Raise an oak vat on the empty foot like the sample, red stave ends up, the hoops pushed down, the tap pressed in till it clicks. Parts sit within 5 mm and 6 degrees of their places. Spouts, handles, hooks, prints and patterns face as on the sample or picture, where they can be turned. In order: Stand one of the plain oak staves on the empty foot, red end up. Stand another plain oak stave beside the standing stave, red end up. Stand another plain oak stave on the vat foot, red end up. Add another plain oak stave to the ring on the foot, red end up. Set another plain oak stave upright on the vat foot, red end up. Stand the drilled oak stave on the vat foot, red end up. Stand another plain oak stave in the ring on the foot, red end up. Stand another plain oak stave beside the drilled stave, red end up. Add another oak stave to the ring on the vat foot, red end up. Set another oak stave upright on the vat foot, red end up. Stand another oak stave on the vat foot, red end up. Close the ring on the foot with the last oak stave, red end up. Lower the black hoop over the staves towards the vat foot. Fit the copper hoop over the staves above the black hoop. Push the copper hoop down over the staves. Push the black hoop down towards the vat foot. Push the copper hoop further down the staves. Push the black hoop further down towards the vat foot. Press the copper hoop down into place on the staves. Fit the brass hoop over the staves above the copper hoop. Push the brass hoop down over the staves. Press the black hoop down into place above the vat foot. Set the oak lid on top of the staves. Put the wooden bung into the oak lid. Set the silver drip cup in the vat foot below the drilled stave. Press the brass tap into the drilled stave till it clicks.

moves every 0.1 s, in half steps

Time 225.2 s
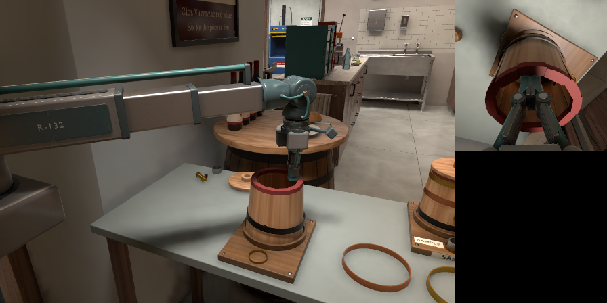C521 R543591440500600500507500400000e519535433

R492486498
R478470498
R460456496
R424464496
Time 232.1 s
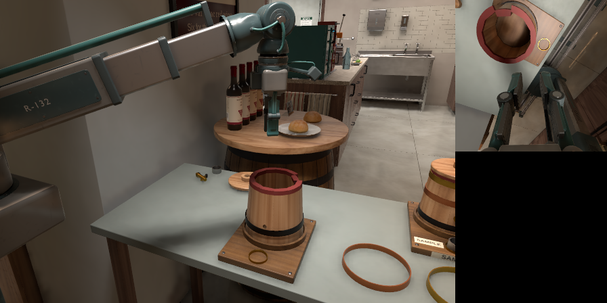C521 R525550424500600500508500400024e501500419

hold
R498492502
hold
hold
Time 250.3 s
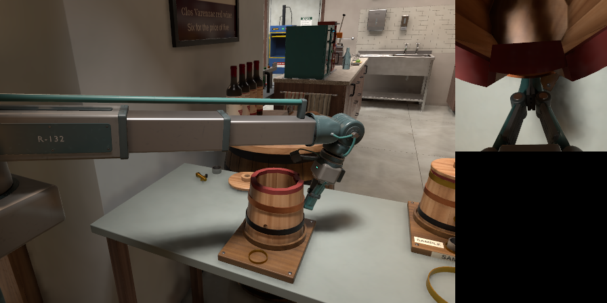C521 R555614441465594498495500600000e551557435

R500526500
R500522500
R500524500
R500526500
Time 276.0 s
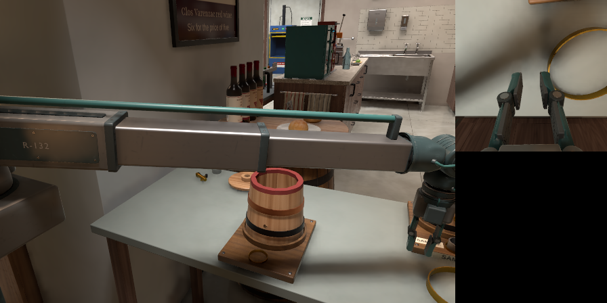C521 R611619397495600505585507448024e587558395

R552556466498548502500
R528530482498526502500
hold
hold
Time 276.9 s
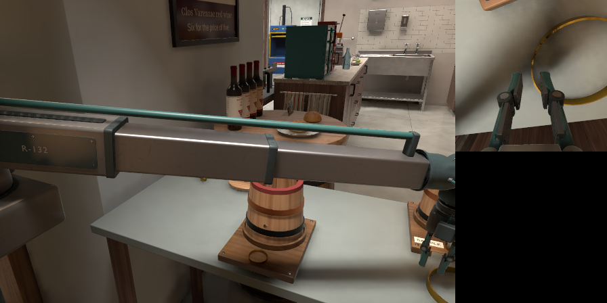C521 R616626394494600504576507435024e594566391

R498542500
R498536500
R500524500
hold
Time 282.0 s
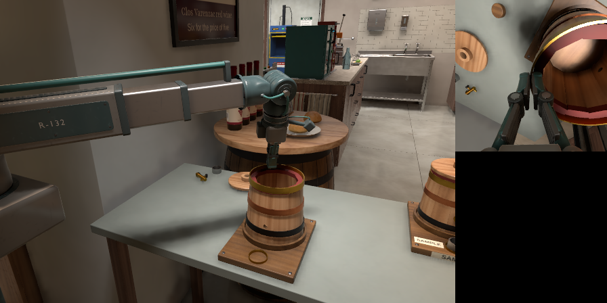C521 R531588456498597522507522403003e508533436

hold
R500500500500500500500
hold
hold
hold
R500500500500500500500
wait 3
R500500500500500500510
R500500500500500500507
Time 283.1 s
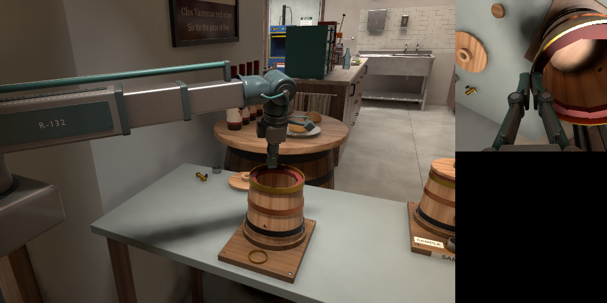C521 R531588456498598522507522403003e508533436

hold
hold
R500498500502500500500
R500488500504498500500
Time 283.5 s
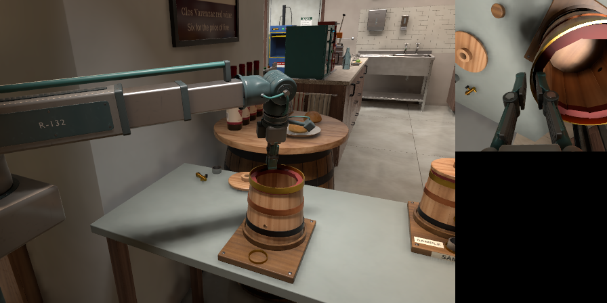C521 R531588456498598522507522403013e508533436

R500478498502504502500
R500474500494530506500
R500478504484560512500
R498486508476590514500
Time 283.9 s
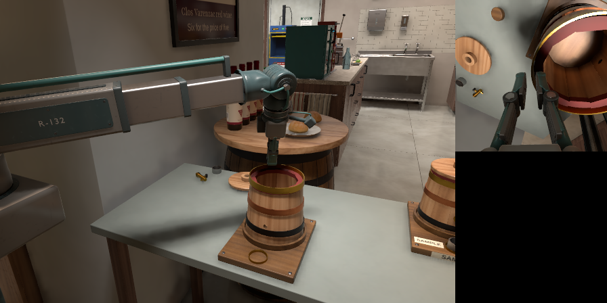C521 R531584456498598520493520402013e508530437

R498492510474606514500
R498498510472616510500
R498500510472618506487
R498500512472620500500
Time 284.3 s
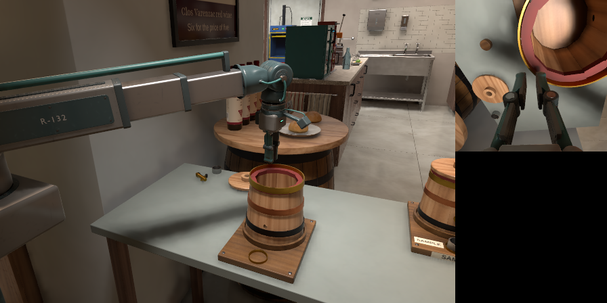C521 R530583458499600505435503424013e507528446

R498500510472618496500
R498504510474612492500
R498506508478598490500
R500506506486564492500
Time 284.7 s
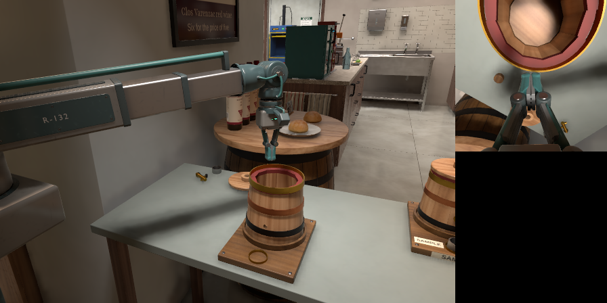C521 R530584460501599489402499478000e507529455

R500502502492534496500
hold
hold
hold
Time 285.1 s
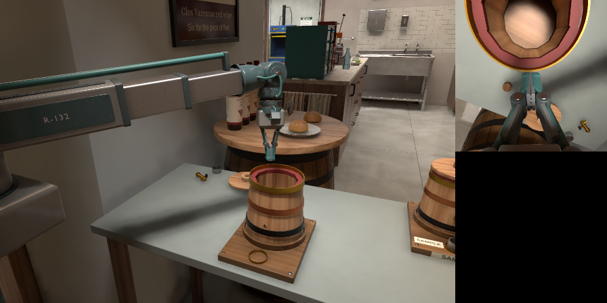C521 R530584460501599486400500493000e507529457

R496500500500496500500
R484494500502478500500
R468490498502456500500
R454492492502434500500
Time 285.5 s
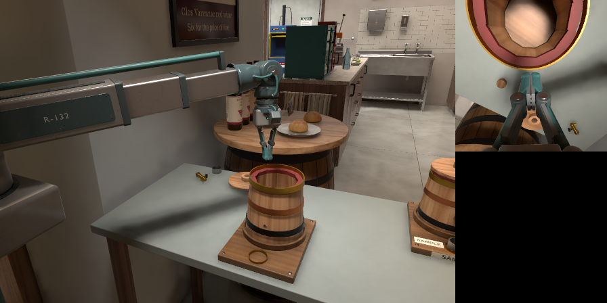C521 R527583460503599487402500479000e504529456

R448498484500424500500
R454506478500430500500
R466508480500446500500
R480508486500468500500
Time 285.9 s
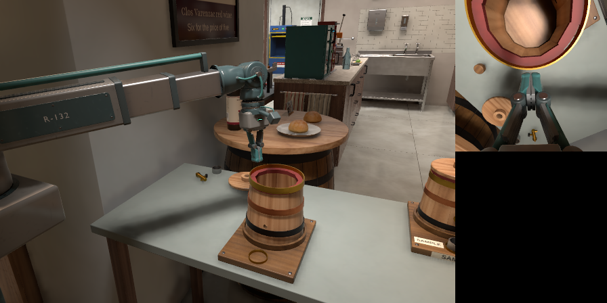C521 R520584457508599489417500444000e494529452

R492510494500484500500
R498514498
R500518498
R500522498
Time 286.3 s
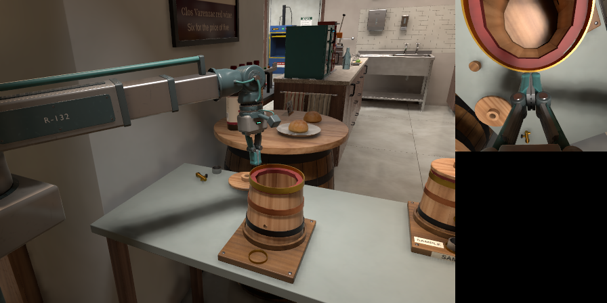C521 R519586456508599489420500440000e492531451

R500524500
R498526500
R498528502
R500528502
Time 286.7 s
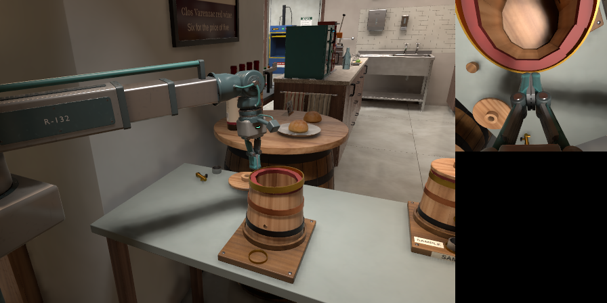C521 R519589456508599489420500440000e492534451

R500522502
hold
hold
R502510500
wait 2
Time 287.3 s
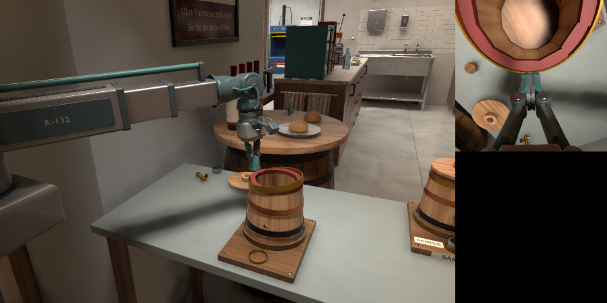C521 R518590456509599489420500440000e491535451

R494498498500490500500
R484488490500474500500
R464482472500440502500
R446478450500408502500
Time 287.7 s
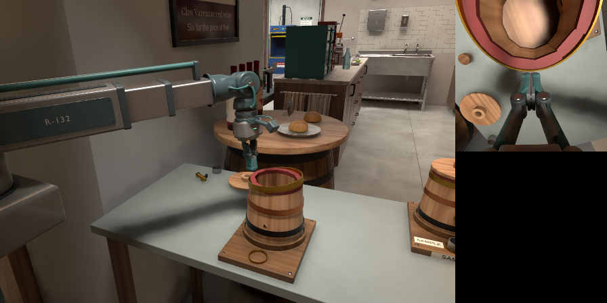C521 R515589454510599491433500426000e488534449

R444482428500384500500
R456488412500372500500
R478490402500370500500
R498490398500368500500
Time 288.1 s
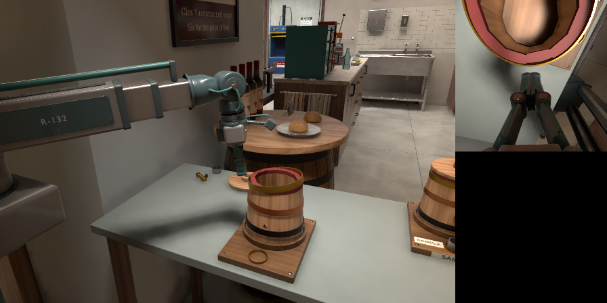C521 R508586439513599500499500400000e478532433

R518490400500368500500
R534490404500368500500
R554490414500368500500
R568490424500368500500
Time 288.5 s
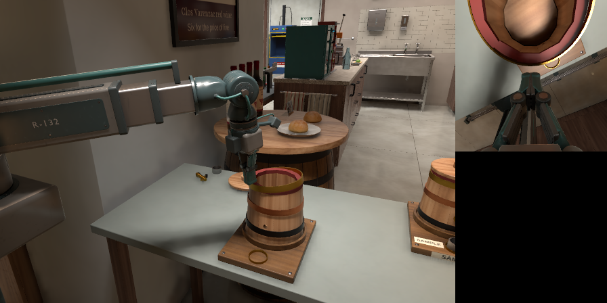C521 R515585424510599510568501426000e483531415

R582492440500368500500
R592492454498370498500
R598492472500370498500
R602490490500370498500
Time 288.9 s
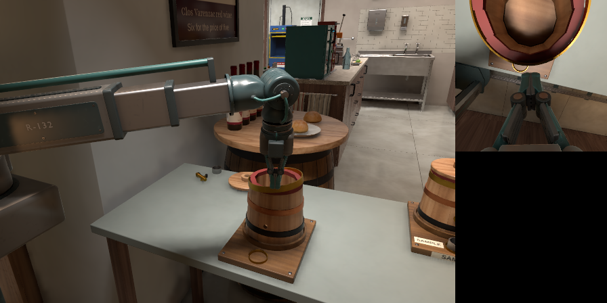C521 R530583417501599514600500492000e502529406

R600490510500370500500
R594492528500372500500
R576496544500382500500
R558502552500396500500
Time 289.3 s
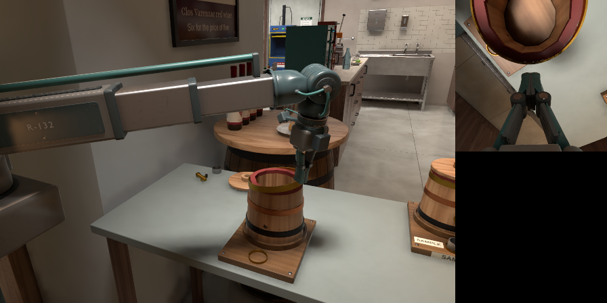C521 R545582421491599511580500560000e523528410

R536504550500420500500
R520506542500442500500
R508504526500466500500
R502502512
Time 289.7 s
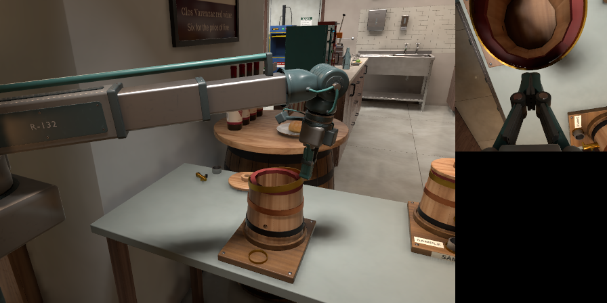C521 R548583428488599507557501582000e530528419

hold
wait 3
R500502500
R500504500
R500508500
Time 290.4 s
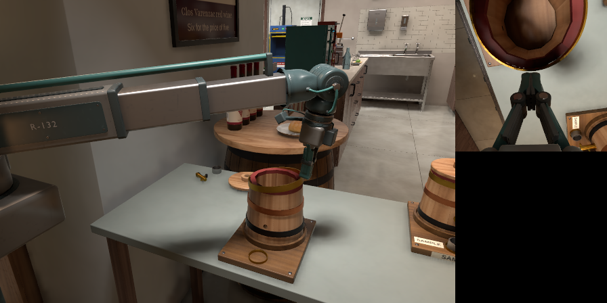C521 R548583428488599507556500583000e530529419

R500514500
R500522500
R500526500
R502528500
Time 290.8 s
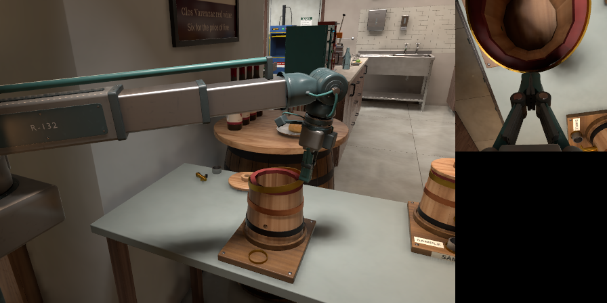C521 R548585428488599508556500583000e531530419

R502536498
R504542498
R502530500
R500520500
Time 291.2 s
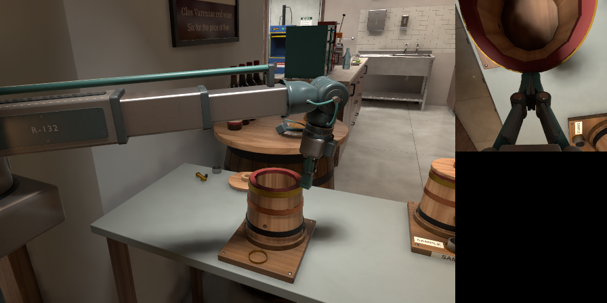C521 R549590427488599508556500583000e531535419

hold
hold
hold
R504502494500506500500
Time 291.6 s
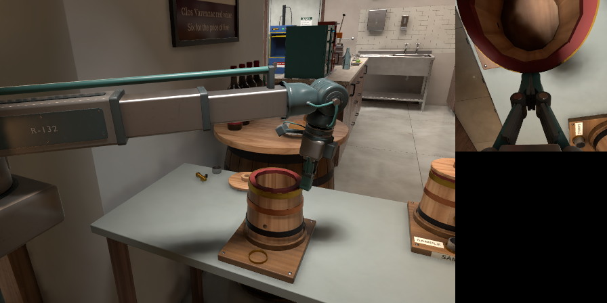C521 R549591427488599508556500583000e531535419

R504500482502516500500
R492516460506544502500
R474538440510572506500
R448560436512596508500
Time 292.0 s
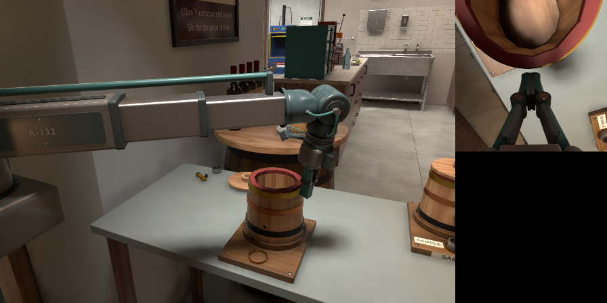C521 R547594421489598514576499565000e529538411

R428570446514606508500
R414576462516610506500
R408574474518610504500
R414570490518600504500
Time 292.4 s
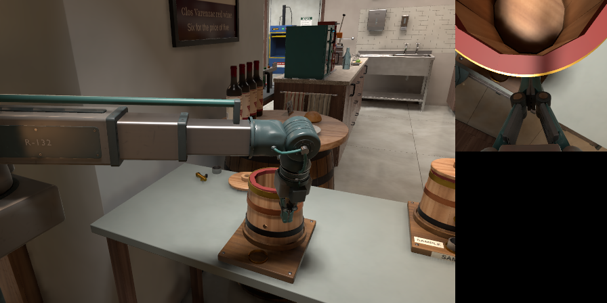C521 R533607414499596528600499508000e511549398

R428562502516584502500
R452550514510560502500
R470536516506538500500
R486520512502520500500
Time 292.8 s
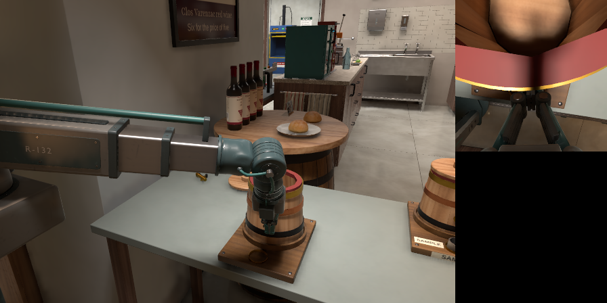C521 R525615416509594533596500473000e496558396

R494510506
hold
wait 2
R502504502
R502506502
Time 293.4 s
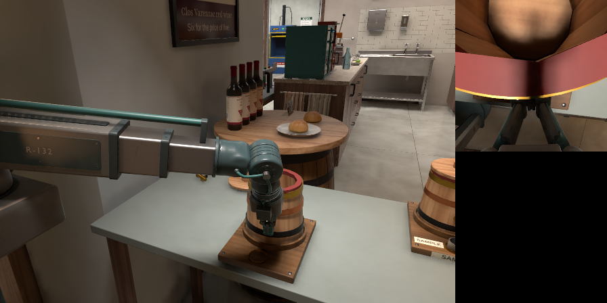C521 R524616416510594532596500471000e494559396

R502510502
R500510502
R498516500
R498520500
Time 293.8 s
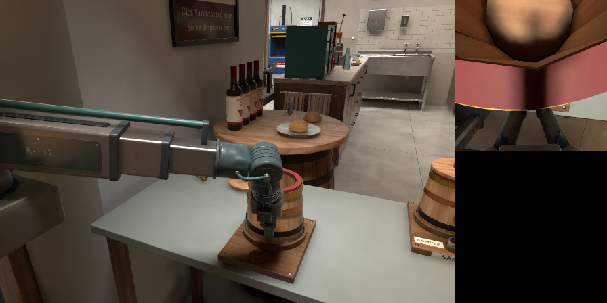C521 R525618417510594532596500471000e494560397

R500526500
R500528500
R500528500
R502524500
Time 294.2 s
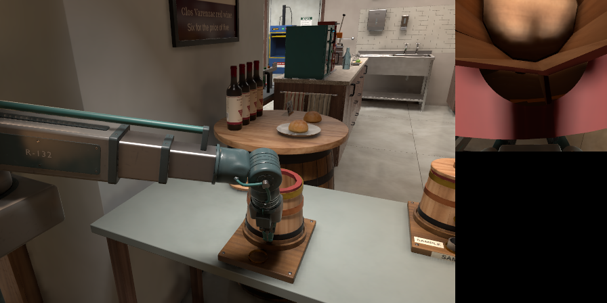C521 R524621416510594533596500471000e494563396

hold
R502516502
hold
hold
R500502500
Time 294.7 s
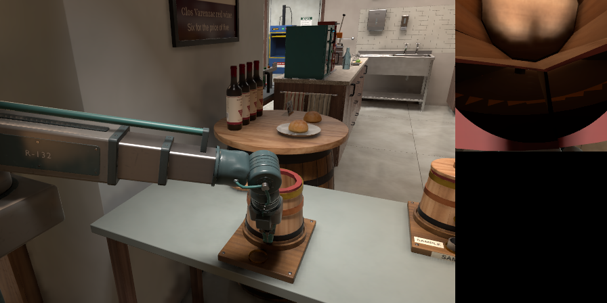C521 R524621416510594533596500471000e494564396

R500484498
R498446490
R496404484498500502540
R494370484496502502540
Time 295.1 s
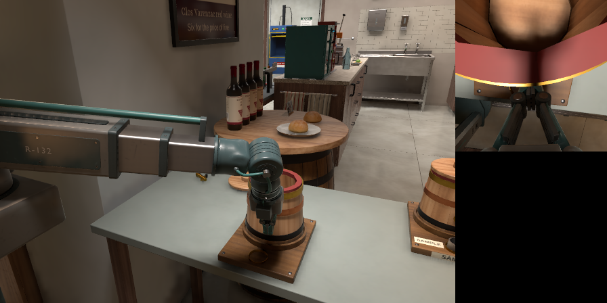C521 R524612415509594532596500471001e494557395

R496354490494504504540
R498344496492504504540
R500342502492504504540
R500352514492504504533
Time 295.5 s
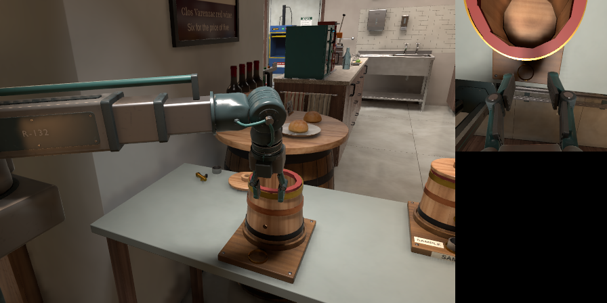C521 R524583414508596527595501469059e494531397

R498370530492504504500
R496398556492504504500
R494424584492504504500
R494454616492504504500
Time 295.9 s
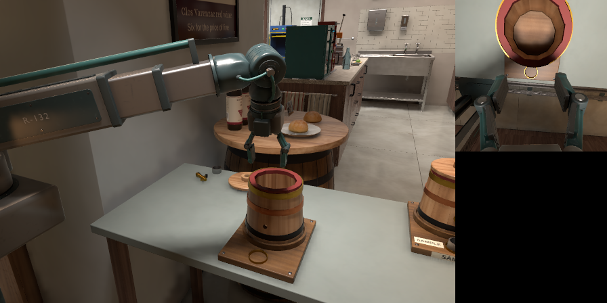C521 R523569424507597523594501467064e495519405

R492478638492502504500
R492492652494502502500
R489498656494504502500
R489500658494504502500
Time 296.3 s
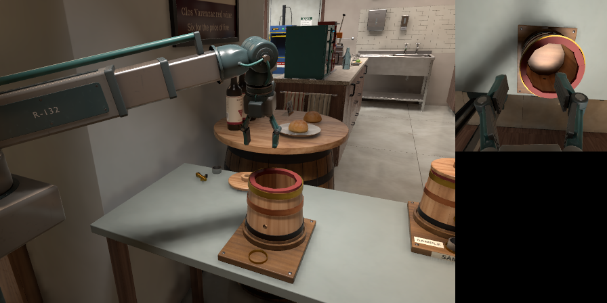C521 R521568448506598518594501465064e495516427

R489502658492504504500
R491502658492504504500
R491504656492504504500
R492516650494504502500
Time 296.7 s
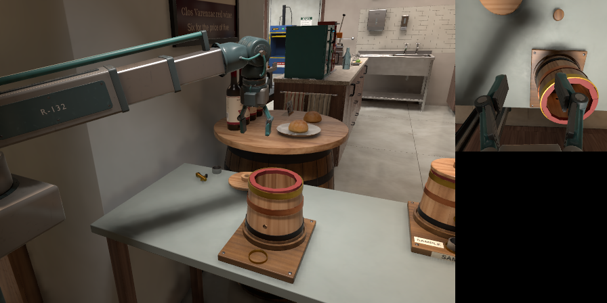C521 R520568475504599513593501463064e496516453

R490532642494504502500
R492558628494504504500
R492582614494504504500
R494606600492504504500
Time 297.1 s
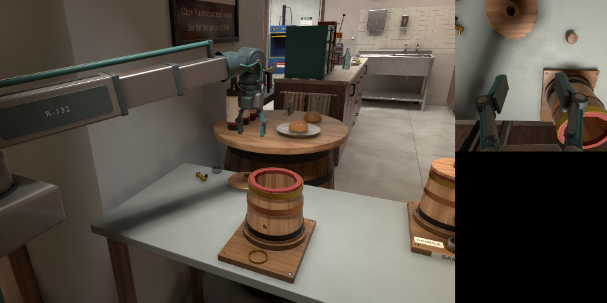C521 R518578496502600509592501460064e497522475

R494620592492504502500
R494628588492504502500
R494632586494504502500
R494634584494504502500
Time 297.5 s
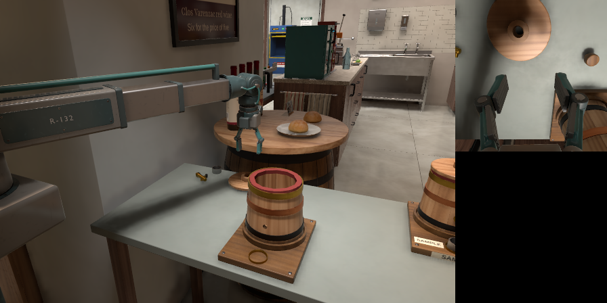C521 R517600511501600504591501458064e497540491

R496630582494504502500
R496610570494502502500
R496584554494502502500
R498550532
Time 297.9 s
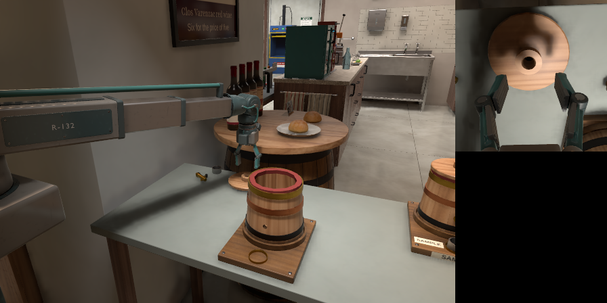C521 R517617522500600500590500457064e498557505

hold
hold
hold
hold
R500506500
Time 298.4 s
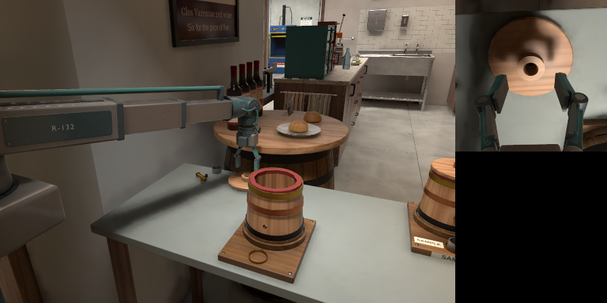C521 R517619523500600500590500456064e498560507

R500516500
R498534500
R498548502
R498550502
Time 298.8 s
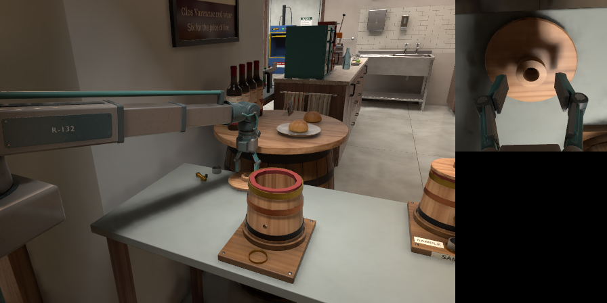C521 R516625523500600500590500456064e498563507

R500542500
R500526500
hold
hold
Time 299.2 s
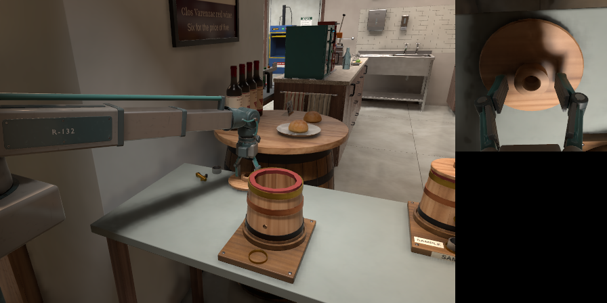C521 R516629523500600500590500456064e498568507

hold
R500500500500500500460
R500500500500500500460
R500500500500500500460
hold
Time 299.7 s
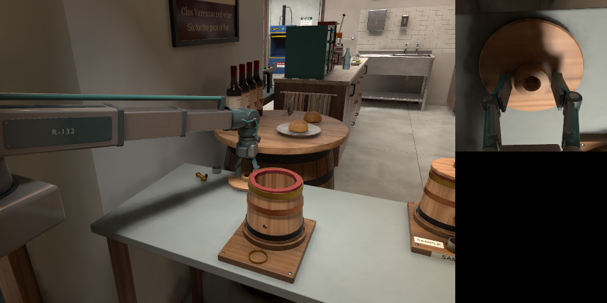C521 R516629524500600500590500456048e498568507

R500500500500500500460
R500500500500500500460
R500500500500500500490
R500500500500500500490
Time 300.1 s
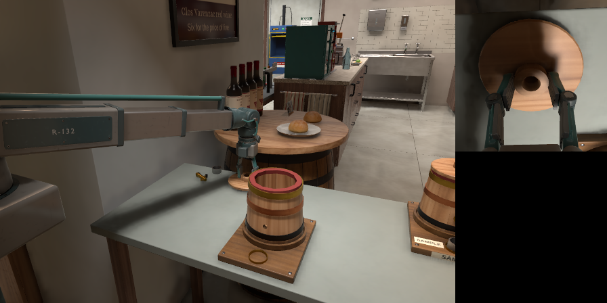C521 R516629524500600500590500456045e498568507

R500500500500500500490
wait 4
R500480500
R500456496
R504424478
R508402454
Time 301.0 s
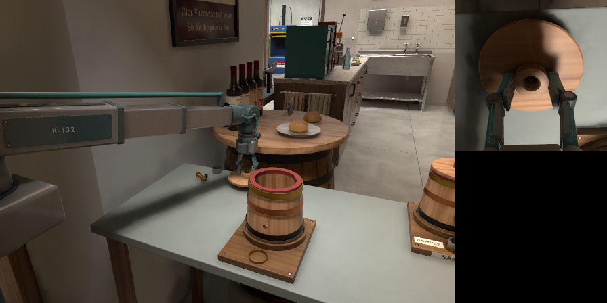C521 R517624523500600500590500457045e498563506

R512390426
R516386406
R516386394
R518386392
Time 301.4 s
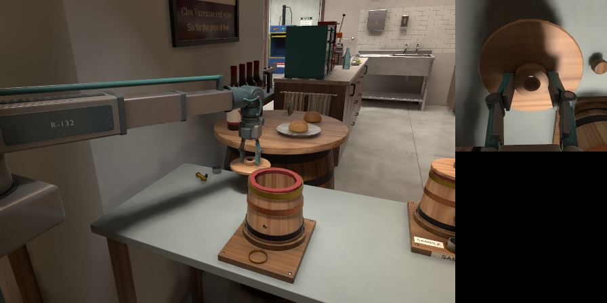C521 R519605509500600500590500456045e499547493

R518388392
R518390390
R518400386
R518412382
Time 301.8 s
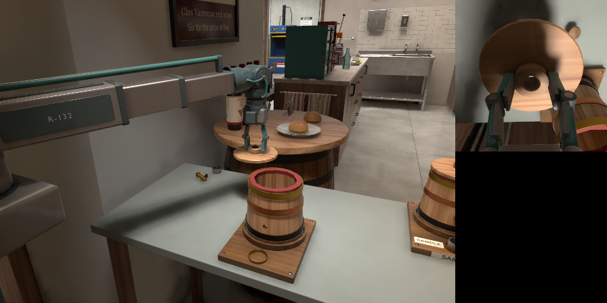C521 R522587491500600500590500456045e501531477

R520432374
R522450366
R524470358
R526486352
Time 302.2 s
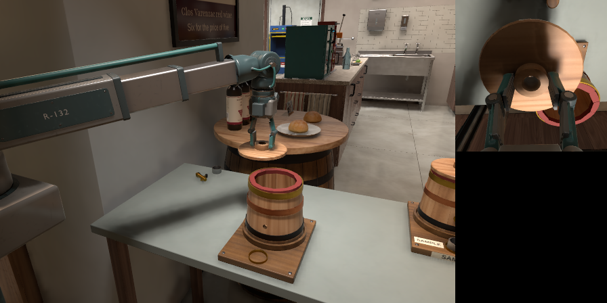C521 R526577469500600500590500457045e504523457

R526494348
R524502352
R518512382
R512524418
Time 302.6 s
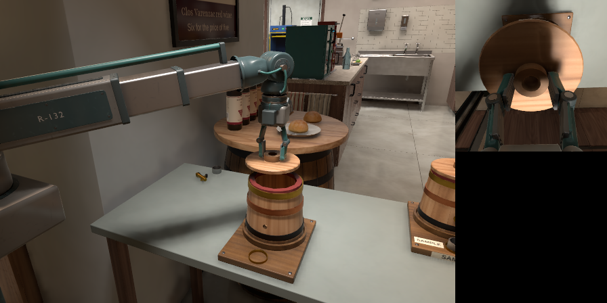C521 R530577444500600500590500456045e507523436

R506522458
hold
hold
R500500500
